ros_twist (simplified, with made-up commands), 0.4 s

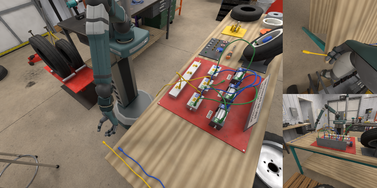R 375 -535 946, -17 -79 -59, 72 31 -62, 28, tips 15 25 124, 24 68 125, 6 68 125. Base. Camera 737 -576 1570, -45 44 -78, 77 63 -8

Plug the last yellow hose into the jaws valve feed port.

twist: {linear: {x: -0.031, y: 0.011, z: -0.131}, angular: {x: -0.06, y: 0.29, z: 0.45}}
gripper: {position: 0.027}
thumb: {thumb_x: 0.000, thumb_y: 0.000, thumb_z: 0.000}
index: {index_x: 0.000, index_y: 0.000, index_z: 0.000}
middle: {middle_x: 0.000, middle_y: 0.000, middle_z: 0.000}
cmd_vel: {linear: {x: 0.000, y: 0.000}, angular: {z: 0.000}}
